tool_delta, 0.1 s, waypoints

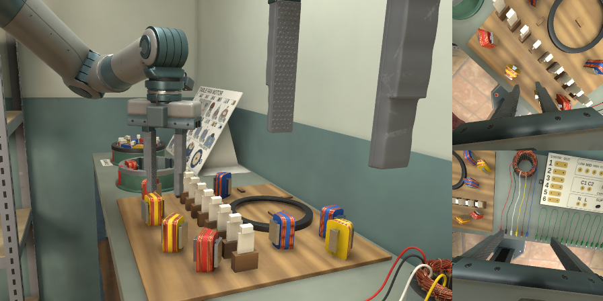R 79 45 293, 0 100 0, 37 0 -93, 128. L -112 222 681, 0 100 0, 97 0 -23, 44. Base. Camera 331, 1 21 98, 100 -3 0

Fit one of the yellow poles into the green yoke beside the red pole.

R500500500500500500500 L470527499500499499500 B500500500
